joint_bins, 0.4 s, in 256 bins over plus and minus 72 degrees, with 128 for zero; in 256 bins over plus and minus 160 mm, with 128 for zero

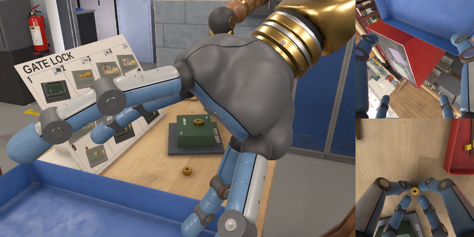R joints 69 47 -124 99 40 -72 -74, 486 -233 876, 0 0 -100, -58 81 1, 31, tips 0 -26 179, 25 0 179, 0 25 179, -25 0 179. L joints 14 -14 10 121 0 -57 15, 586 481 1090, 69 32 -64, -49 -45 -75, 195, tips 0 110 179, 110 0 179, 0 -110 179, -110 0 179. Torso joints 659. Base. Camera 517 700 1274, 10 -90 -42, -99 -10 -2

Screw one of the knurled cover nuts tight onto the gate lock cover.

127 127 128 126 128 130 127 41 128 128 128 128 128 128 128 128 128 128 128 128 128 128 128 128 128 128 128 255 128 128 128 128 128 128 128 128 128 128 128 128 128 128 128 128
